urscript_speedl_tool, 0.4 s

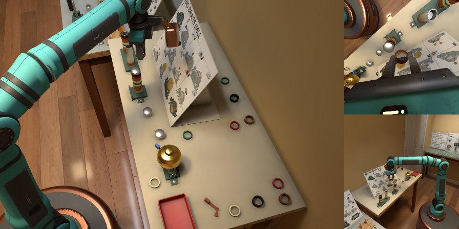R -112 773 831, 0 100 0, 11 0 99, 33. Camera 959, 0 81 58, 100 0 0

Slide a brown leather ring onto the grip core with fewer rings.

speedl(in_tool([0.107, 0.169, 0.054, 0.00, -0.01, -0.45]), a=5)
rq_move(255)
